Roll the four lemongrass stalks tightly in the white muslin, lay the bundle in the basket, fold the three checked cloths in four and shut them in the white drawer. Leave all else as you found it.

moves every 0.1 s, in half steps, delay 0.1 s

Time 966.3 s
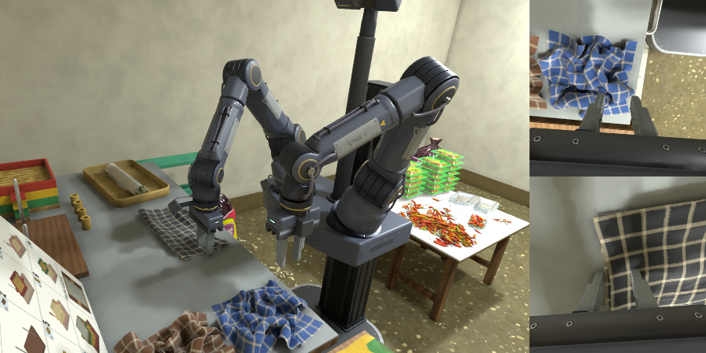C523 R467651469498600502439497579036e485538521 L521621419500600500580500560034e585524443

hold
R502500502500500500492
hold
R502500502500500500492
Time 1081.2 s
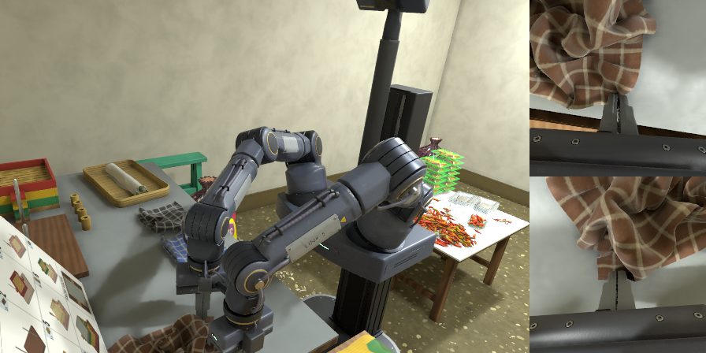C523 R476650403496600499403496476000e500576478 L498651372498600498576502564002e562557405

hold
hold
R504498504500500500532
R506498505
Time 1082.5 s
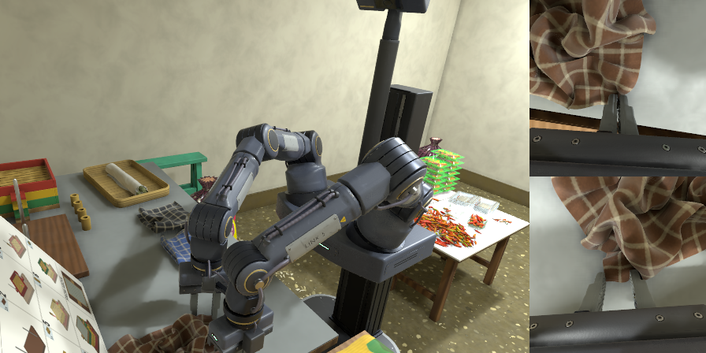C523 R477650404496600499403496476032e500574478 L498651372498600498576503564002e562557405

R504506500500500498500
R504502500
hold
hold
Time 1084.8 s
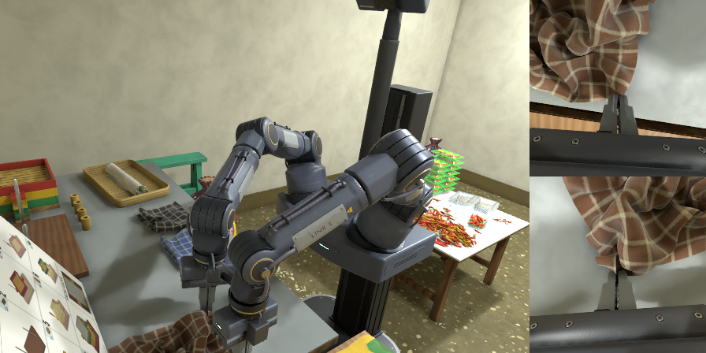C523 R478645405495600498405495468002e499568481 L499645373496600497578505563002e565552406

R504432545498486504500 L524432522498502502500
R504436547500488504500 L528434525498500504500
R503436551500488504500 L532436525498500504500
R507436551500488504500 L532438525498500504500
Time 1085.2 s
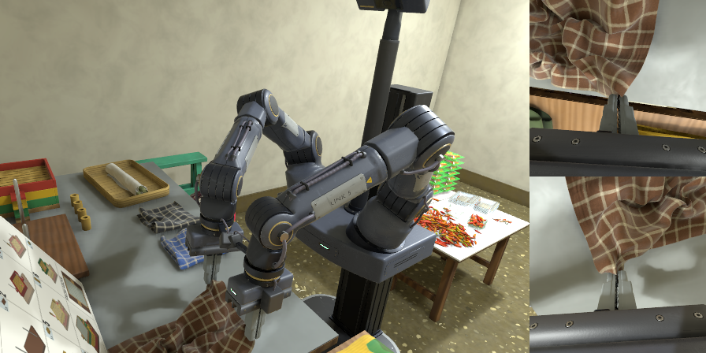C523 R478631413492600496410491458002e498552490 L504631377493600495579509560002e574541411

R505438553498488504500 L530438525
R505438553498490504500 L530436527498500502500
R505438551498490502500 L532438527498500504500
R510438549500490502500 L534438527498500504500
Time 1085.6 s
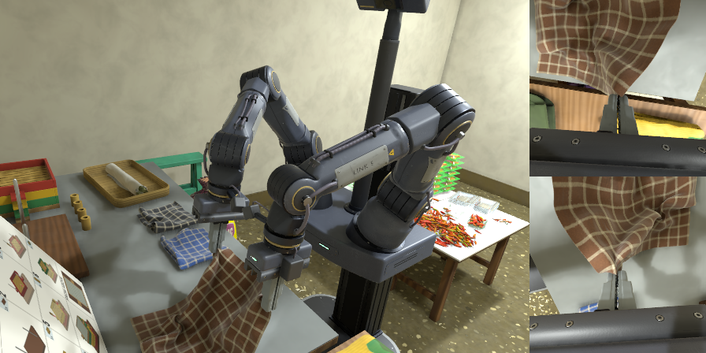C523 R480618424489599494414488451002e499539502 L511619381491599493579512560002e583533417

R514440549500490502500 L534438525498500502500
R520442548500492502500 L535440529
R524440548 L537442532
R528442549500496500500 L539442532
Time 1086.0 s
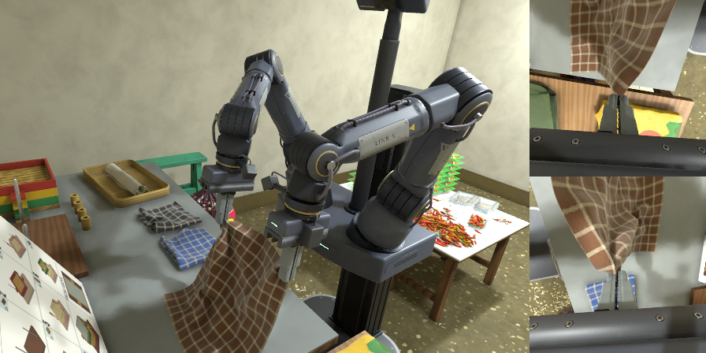C523 R482606434488599492417486445002e501530514 L518606387489599491579514560002e593526425

R530442549500496500500 L539442532
R530442549500496500500 L541442534
R530440547500496500500 L541442534
R530440547500496500500 L541440534
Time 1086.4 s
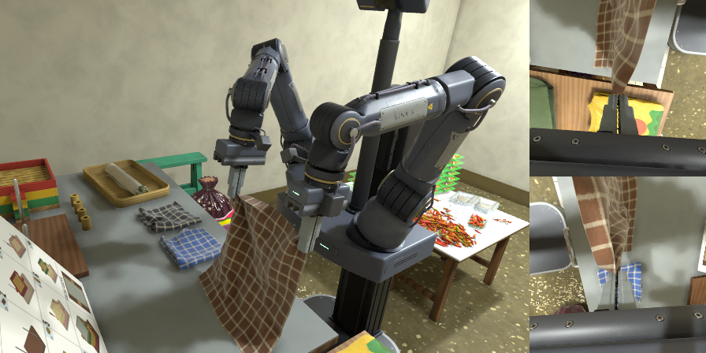C523 R488594443488599492419486443002e504524525 L526594393489599491579514560002e602522432

R530442549500496500500 L541442534
R532446549502496500500 L543446534
R536450549502496500500 L545450536
R544460548 L550458541
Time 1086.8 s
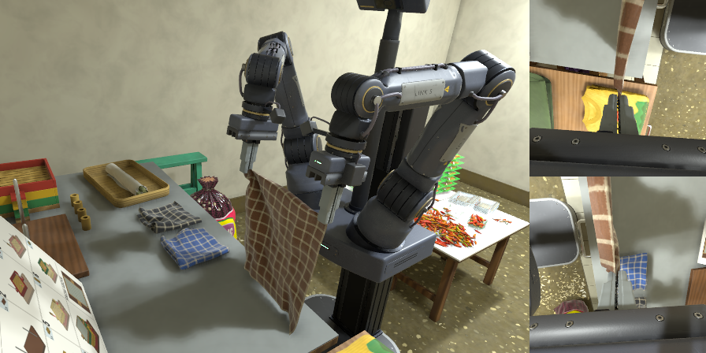C523 R494582453489599491420486441002e508520536 L534582400489599491579514560002e611519441

R550468551 L556468543
R556476551 L560476546
R556480551 L560480544
R556482551 L560482546
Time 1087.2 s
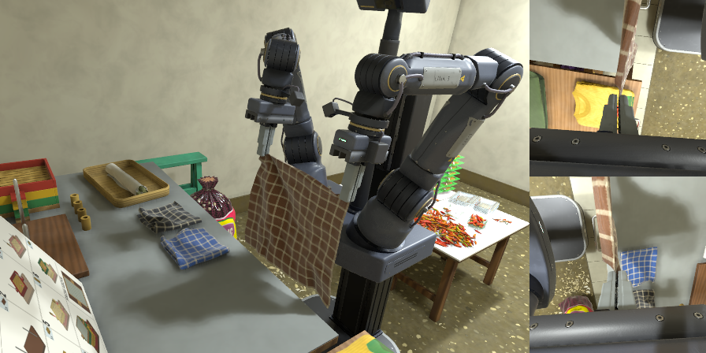C523 R504575463488599492421486440002e512517546 L545575408489599491579514560002e621518451

R552484547 L554482541
R539488536 L541486532
R526490524 L530492521
R513496513 L515496509
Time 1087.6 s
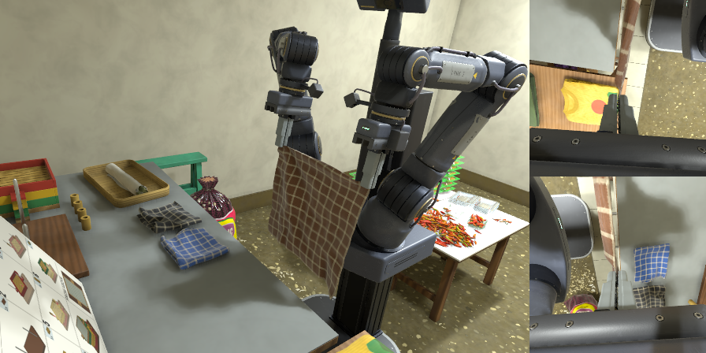C523 R514572472488599491421486440002e516516555 L556572417488599492579514560002e630520462

hold
hold
L500500498
R498500500500500500500
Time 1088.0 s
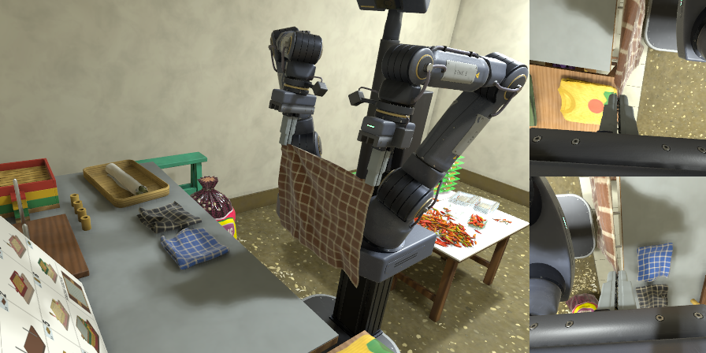C523 R516572473489599492421486440002e516516556 L558572418489599492579514560002e631520463

hold
hold
hold
hold
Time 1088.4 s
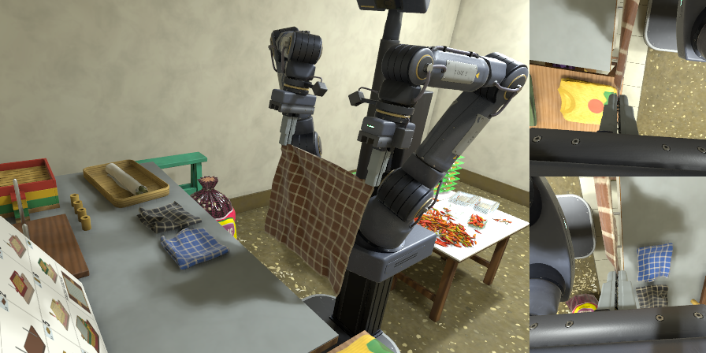C523 R516572473489599491421486440002e516516556 L558572418489599492579514560002e631520463

hold
hold
hold
hold
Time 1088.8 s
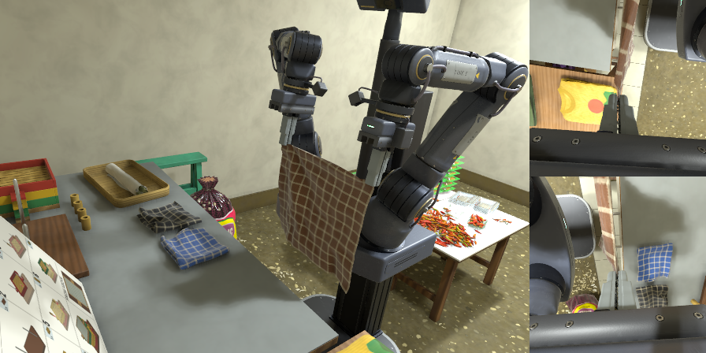C523 R516572473489599491421486440002e516516556 L558572418489599492579514560002e631520463

hold
hold
hold
hold
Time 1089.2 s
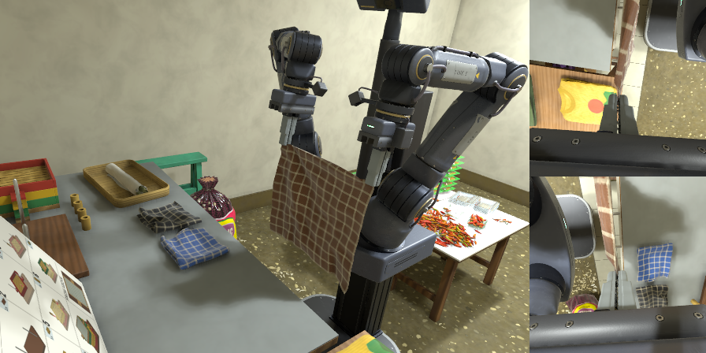C523 R516572473489599491421486440002e516516556 L558572418489599492579514560002e631520463

hold
hold
hold
hold
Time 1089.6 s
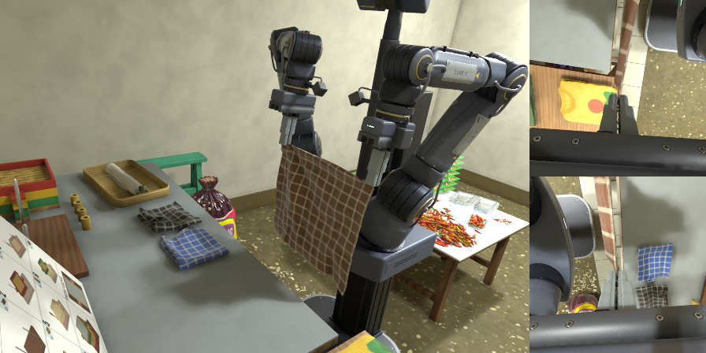C523 R516572473489599491421486440002e516516556 L558572418489599492579514560002e631520463

hold
hold
hold
hold
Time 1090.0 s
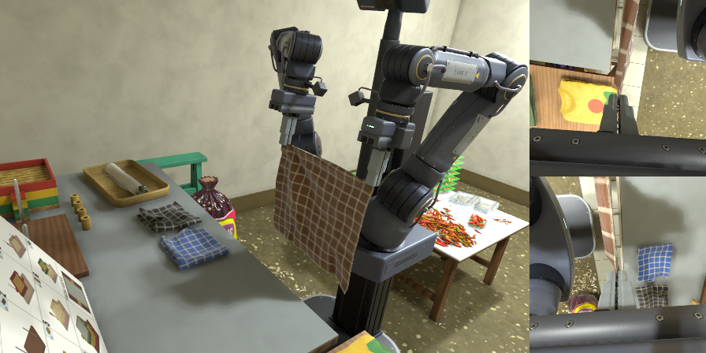C523 R516572473489599491421486440002e516516556 L558572418489599492579514560002e631520463

hold
hold
hold
hold
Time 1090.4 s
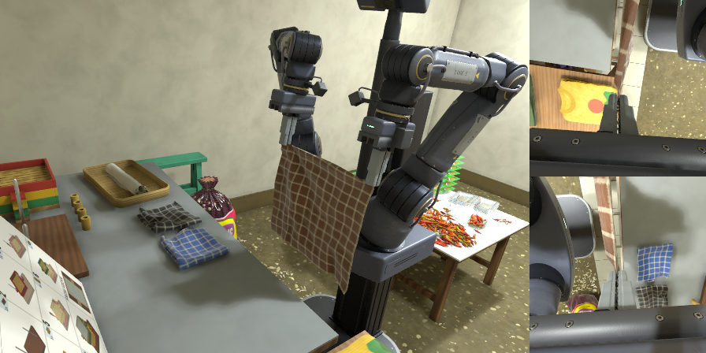C523 R516572473489599491421486440002e516516556 L558572418489599492579514560002e631520463

hold
hold
hold
hold
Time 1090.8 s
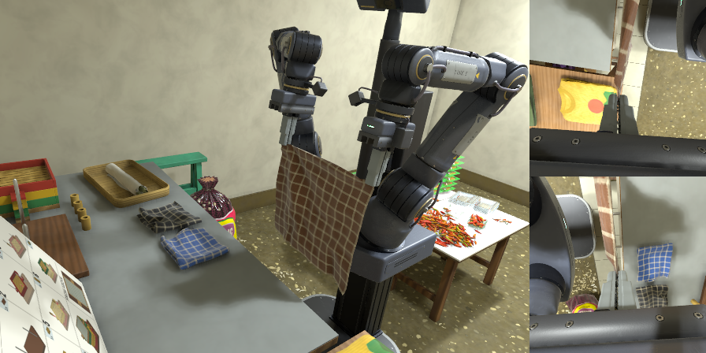C523 R516572473489599491421486440002e516516556 L558572418489599492579514560002e631520463

hold
hold
hold
hold
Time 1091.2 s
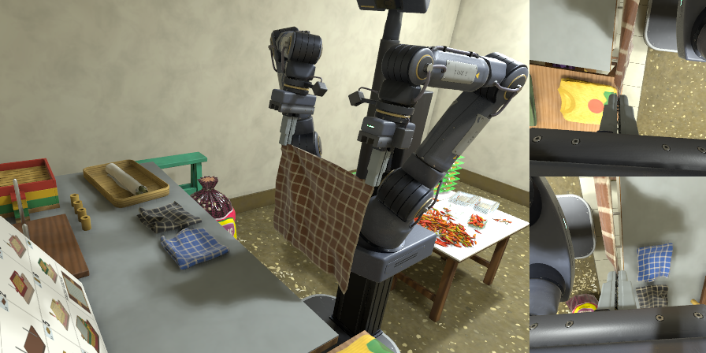C523 R516572473489599491421486440002e516516556 L558572418489599492579514560002e631520463

hold
hold
hold
hold
R500516502 L500516498
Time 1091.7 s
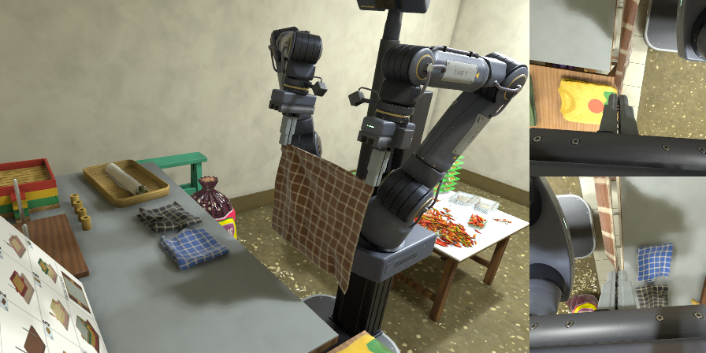C523 R516572473489599491421486440002e516516556 L558572418489599492579514560002e631520463

R500534502 L500534498
R498554502 L500554498
R498568502 L500566498
R498574502 L500574500
